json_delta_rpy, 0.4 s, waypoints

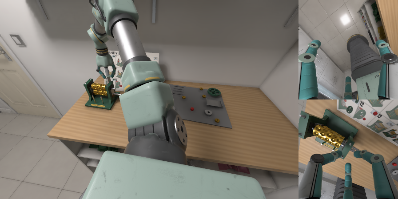R 397 -656 199, 5 -4 -100, -100 0 -5, 34, tips 0 -26 146, 21 12 146, -21 12 146. L 452 11 433, 0 0 -100, 0 -100 0, 142, tips 0 82 147, 71 -41 147, -71 -41 147. Base. Head -80 42. Camera 40 -85 581, 13 -73 -67, -98 -18 0

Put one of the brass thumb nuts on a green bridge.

{"right": {"position": {"x": -8.5, "y": -1.5, "z": 5.1}, "rotation": {"roll": 0.1, "pitch": 0.1, "yaw": 0.5}, "grip": 0.27, "thumb": {"thumb_x": 0.0, "thumb_y": -0.8, "thumb_z": 0.7}, "index": {"index_x": 2.5, "index_y": 1.7, "index_z": 1.6}, "middle": {"middle_x": -2.6, "middle_y": 1.6, "middle_z": 1.7}}, "left": {"position": {"x": 0.3, "y": -0.2, "z": -0.2}}, "base": {"forward": -0.2, "left": -0.1, "turn_left": 0.0}, "head": {"pan": 0.1, "tilt": 0.0}}
